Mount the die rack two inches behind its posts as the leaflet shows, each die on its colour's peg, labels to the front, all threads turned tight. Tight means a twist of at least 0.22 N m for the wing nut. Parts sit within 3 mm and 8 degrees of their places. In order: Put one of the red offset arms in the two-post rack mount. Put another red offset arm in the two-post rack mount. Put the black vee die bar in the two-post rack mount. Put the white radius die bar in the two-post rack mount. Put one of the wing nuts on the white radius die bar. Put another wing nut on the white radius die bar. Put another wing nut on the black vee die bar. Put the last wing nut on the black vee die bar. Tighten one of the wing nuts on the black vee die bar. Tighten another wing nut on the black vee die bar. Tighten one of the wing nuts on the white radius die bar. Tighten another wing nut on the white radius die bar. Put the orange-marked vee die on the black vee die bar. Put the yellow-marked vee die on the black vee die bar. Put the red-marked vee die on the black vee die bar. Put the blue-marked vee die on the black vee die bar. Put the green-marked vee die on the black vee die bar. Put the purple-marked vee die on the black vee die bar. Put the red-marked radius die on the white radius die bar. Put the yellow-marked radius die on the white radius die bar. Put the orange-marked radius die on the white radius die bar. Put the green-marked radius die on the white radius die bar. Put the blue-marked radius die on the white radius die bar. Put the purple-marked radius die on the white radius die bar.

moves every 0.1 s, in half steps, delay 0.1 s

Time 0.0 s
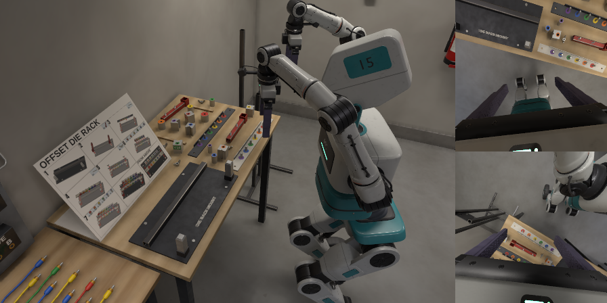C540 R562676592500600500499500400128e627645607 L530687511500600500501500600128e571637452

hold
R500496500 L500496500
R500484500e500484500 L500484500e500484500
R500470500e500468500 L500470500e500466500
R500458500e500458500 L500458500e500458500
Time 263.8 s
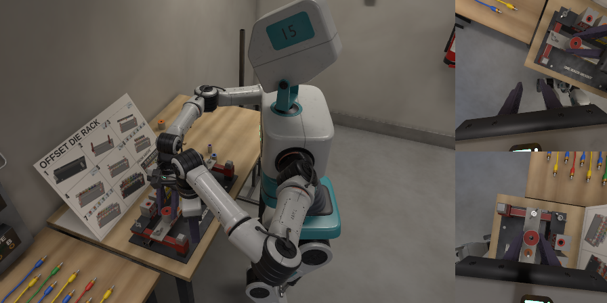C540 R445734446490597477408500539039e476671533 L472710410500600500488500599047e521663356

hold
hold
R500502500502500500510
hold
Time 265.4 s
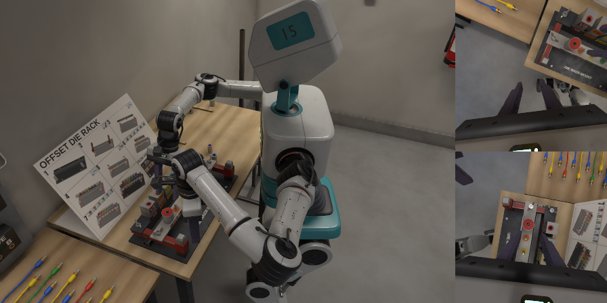C540 R445718461490597478407499536052e476663546 L472710409500600501488499599047e521663356

R508502627506492499500
R510502629506490499500e517496612
R510502629506490499500
R508502629507492497500
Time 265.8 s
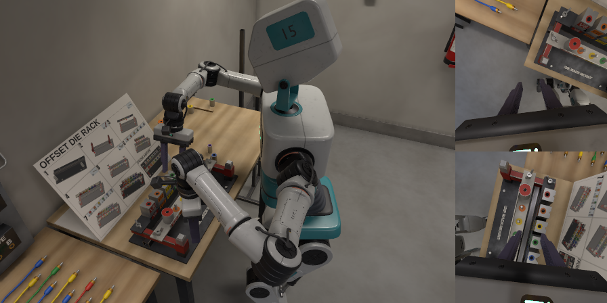C540 R447718489491598481404497529052e479663572 L472710410500600501488499599047e521663356

R508504631507492497500
R508504631507490497500
R506506629507490497500
R506508629506490499500
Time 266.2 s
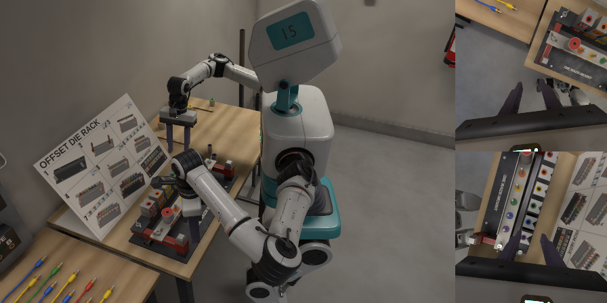C540 R449719518493599484403497522052e489665593 L472710410500600501488499599047e521663356

R504510630506490499500
R502512628507490497500
R502514628507490497500
R500516628506492499500e561508550
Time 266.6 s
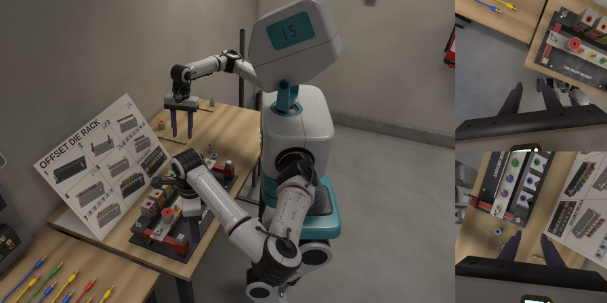C540 R449721543495599487401497515052e499668606 L472710410500600501488499599047e521663356

R500518628506492499500e560508544
R498520627506490499500e557510537
R498522627506490499500
R496522625506490499500
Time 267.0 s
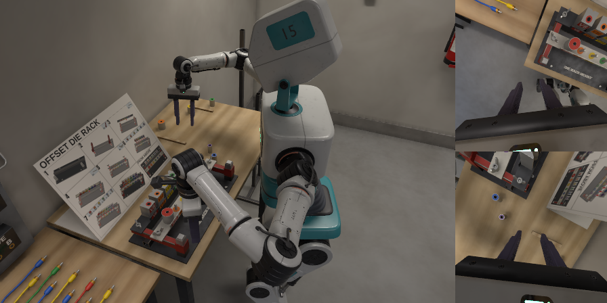C540 R449725571496599490400497508052e513671616 L472710410500600501488499599047e521663356

R496524625506490499500
R494528625509490497500
R494528625508490499500
R492528624506490499500
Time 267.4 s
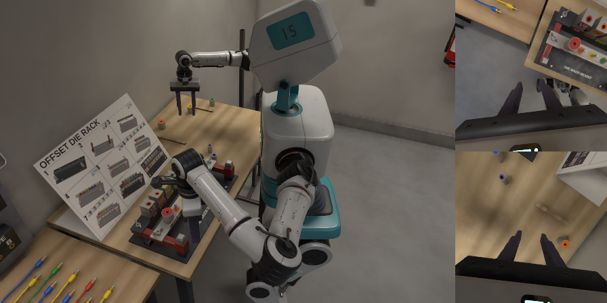C540 R448731603498600495400498499052e522674621 L472710410500600501488499599047e521663356

R492528624506490499500
R493528622506490499500
R492526612506492499500e483498491
R493522598506492499500
